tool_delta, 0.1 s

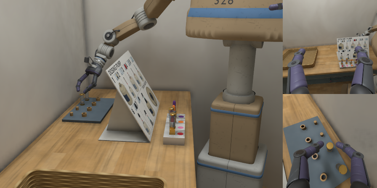R -287 407 1351, -45 69 -57, -79 0 62, 30, tips 0 -24 146, 0 23 146. L 367 25 813, -97 15 17, 18 3 98, 126, tips 0 75 146, 0 -74 147. Base. Camera 1354, 0 30 95, 100 1 0

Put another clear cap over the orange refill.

R491500507500500500501t500500500i500500500 L500500500 B500500500
